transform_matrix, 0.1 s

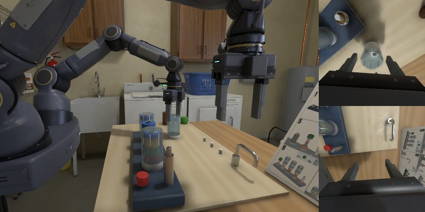R 571 -362 203, 0 0 -100, 100 -9 0, 72. L 571 26 108, 0 0 -100, 75 66 0, 78. Base. Camera 315 -646 280, 27 95 -17, 96 -27 0
right matrix: 0.093 0.996 0.005 0.571 0.996 -0.093 0.002 -0.362 0.002 0.004 -1.000 0.203; gripper: 0.072
left matrix: -0.660 0.752 -0.004 0.571 0.752 0.660 -0.001 0.026 0.001 -0.003 -1.000 0.108; gripper: 0.078
base: 0.000 0.000 0.000

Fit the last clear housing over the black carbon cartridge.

right matrix: 0.093 0.996 0.005 0.571 0.996 -0.093 0.002 -0.362 0.002 0.005 -1.000 0.204
left matrix: -0.659 0.752 -0.002 0.571 0.752 0.659 -0.001 0.027 0.000 -0.002 -1.000 0.098
